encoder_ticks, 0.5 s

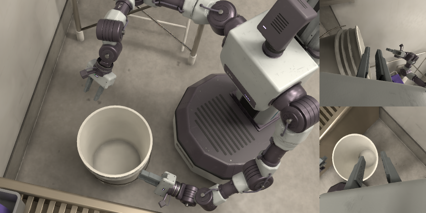R joints 66 63 -61 111 -71 -22 -68, 561 -317 561, 51 14 -85, 27 -96 0, 42. L joints 14 13 -25 56 -35 42 66, 543 12 401, 58 -79 20, -44 -10 89, 16. Torso joints 346. Camera 795 326 2056, -27 -29 -92, -83 55 7
2795,2764,1358,3308,1240,1797,1274,42,2212,2198,1764,2689,1644,2531,2800,16,346

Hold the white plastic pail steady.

2789,2763,1362,3307,1240,1795,1272,42,2213,2199,1758,2687,1652,2534,2805,16,326
